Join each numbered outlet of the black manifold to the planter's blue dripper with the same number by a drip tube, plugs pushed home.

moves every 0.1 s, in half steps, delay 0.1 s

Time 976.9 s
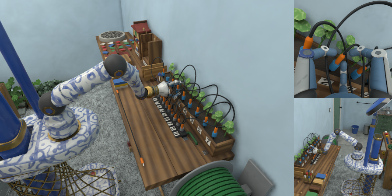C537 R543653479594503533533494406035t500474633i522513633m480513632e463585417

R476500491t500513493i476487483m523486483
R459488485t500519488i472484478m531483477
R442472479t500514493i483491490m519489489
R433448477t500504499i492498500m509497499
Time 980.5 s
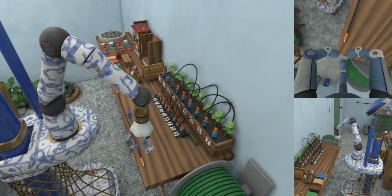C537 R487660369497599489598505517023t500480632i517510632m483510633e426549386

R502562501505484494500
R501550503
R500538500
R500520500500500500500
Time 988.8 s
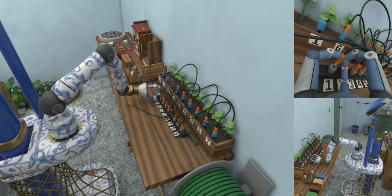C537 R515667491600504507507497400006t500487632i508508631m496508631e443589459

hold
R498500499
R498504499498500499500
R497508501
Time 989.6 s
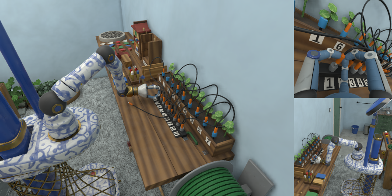C537 R515669491600503507507495400006t500487632i508508631m496508631e443591460

R500508500
R498508499
R500510500
R500510500
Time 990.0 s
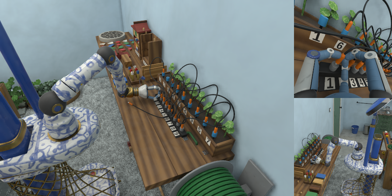C537 R515670491600503507507496400006t500487632i508508631m496508631e443592460

hold
hold
R501510498
R501514498
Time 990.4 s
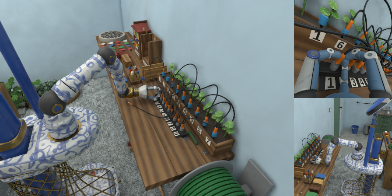C537 R515671491600503507507496400006t500487632i508508631m496508631e444593461

R498518499
R498522499
R499524497
R501528498
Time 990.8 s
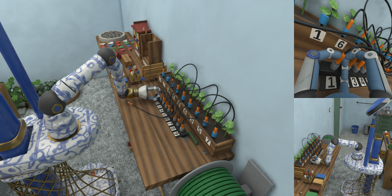C537 R515672491600502507507496400006t500487632i508508631m497508631e444594461

R501526498
R501528498
Rt500525479m522481468
hold
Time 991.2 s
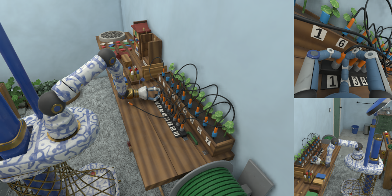C537 R515673491600502507507496400006t500487632i510508631m498508631e444596461

hold
R502512496
R502500496
R502498496
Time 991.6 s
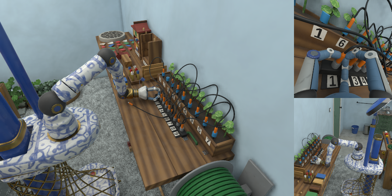C537 R515673491600503507507496400006t500487632i509508631m498508631e444595461

R502498496
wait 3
R502498496
hold
hold
Rt500523481i475483472m521483472
R502500496t500512490i486489486m510491486
Rt500499498i502499498m494500498
Rt500494500i509502501m487504501
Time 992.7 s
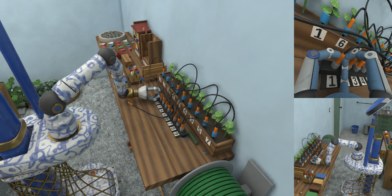C537 R515673491600503507507495400007t500486632i508507631m497508631e444594461

Rt500494501i511503502m485505503
Rt500495501i511503503m485504504
Ri504502501m490501502
Rt500499500m491500502
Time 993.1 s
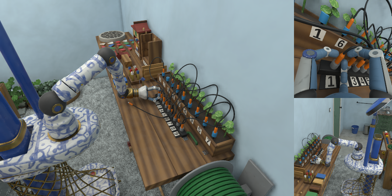C537 R515672491600503507507495400024t500479633i519510633m486512631e444594461

R489502499t500501500i498500500m492499503
R476500500m491499503
R459494498m492499503
R444488497499500502500m498499501
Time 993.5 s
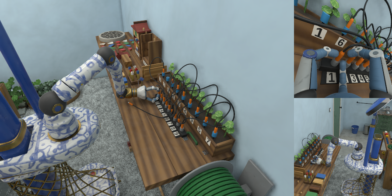C537 R512672490600503507507495400027t500480633i518510633m479510633e443593461

R430480493490496515500m503500499
R427472490483492532500m505500499
R437458483486494544500
R451450481493500552500
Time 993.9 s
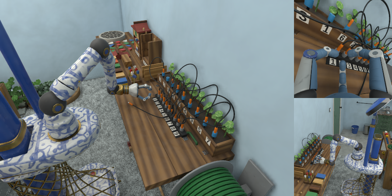C537 R497668489598519510513489401025t500480633i517510633m481510633e438582459

R463450480500510555500
R469456481505518554500
R468466484511522552500
R466476488512526550500
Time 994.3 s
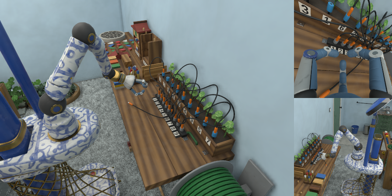C537 R489659484585553503508493401024t500480633i517510633m482510633e429559442

R463484489512528550500
R462488491514530549500
R462492491515530547500
R461496493515530547500
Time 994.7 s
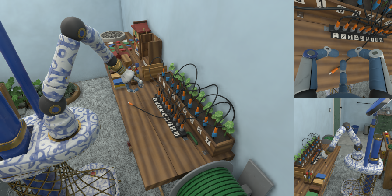C537 R481657481562579494488502401024t500480633i517510633m482510633e423551432

R461502493515532547500
R462506491515534547500
R462514491514534544500
R464524492518534542500
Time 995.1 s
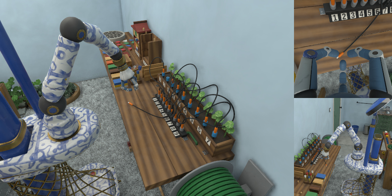C537 R471659478531595492464504407024t500480633i517510633m482510633e426550425

R470536492519536540500
R478546494518538537500e557528474
R487552496514532531500e563538475
R493554497511524523500e560540476
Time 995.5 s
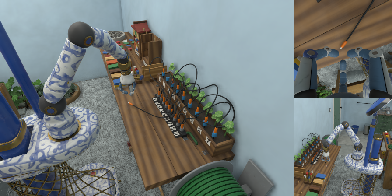C537 R464667477504600499440501420024t500480633i517510633m482510633e434553421

R496544498507512512500e547534485
R500532500e529522494
R500518500
hold
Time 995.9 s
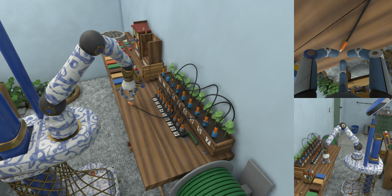C537 R463676477496600503434499425024t500480633i517510633m482510633e444560417

hold
hold
R502516496497500501500
R504532491496498503500
R504544491496496503500
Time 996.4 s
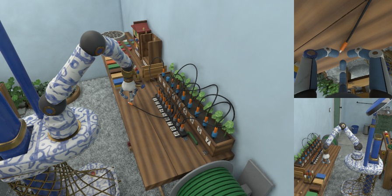C537 R464677477496600502434499424024t500480633i517510633m482510633e445561418

R504546491
R501538494499498502500
R499526497
R500512500
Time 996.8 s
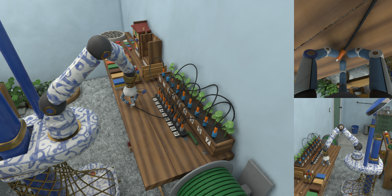C537 R464686475494600501436496423024t500480633i517510633m482510633e450566420

hold
hold
hold
R498500499
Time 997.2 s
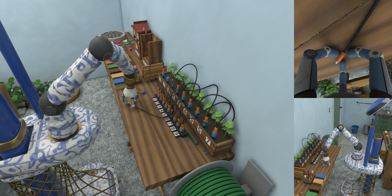C537 R464688475494600501436496423024t500480633i517510633m482510633e450567421

R498502499
R500502500
R500502500t500501500i498499500m502499500
R500502500t500505500i496497500m505497500
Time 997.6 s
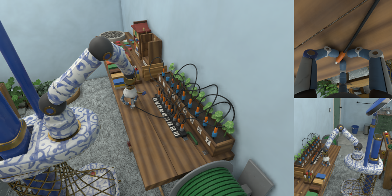C537 R464688475494600501436496423024t500480633i517510633m482510633e450567421

hold
Rt500504500i496497500m505497500
R500502500t500499500i500499500m501499499
Rt500501498i498498498m503498497
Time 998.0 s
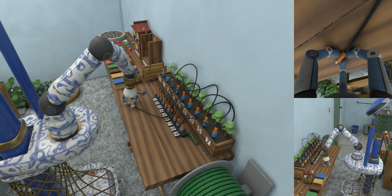C537 R464688475494600501436497423016t500483633i514508633m486508634e450567421

Rt500503497i495497496m505496495
Rt500505497i493496496m507495495
Ri494496497m505496497
Rt500505498
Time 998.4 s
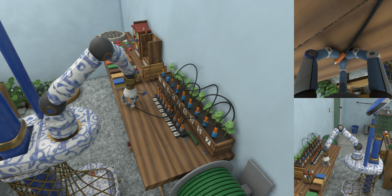C537 R464688475494600501436496423012t500483632i511507631m490507630e450568421

Ri497496498m502497499
R500502500
hold
hold
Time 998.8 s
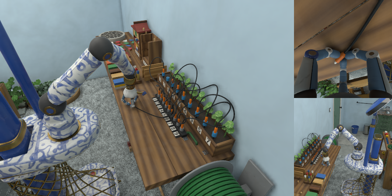C537 R464688475494600501436497423012t500483632i511507631m490507631e450568421

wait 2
R500488500t500508496i495493495m504494497
R502470501501500498500t500515490i485488486m513489488
R504448502503494490500t500523482i477484474m522484476
R504430502507488481500t500525481i474484471m526484471
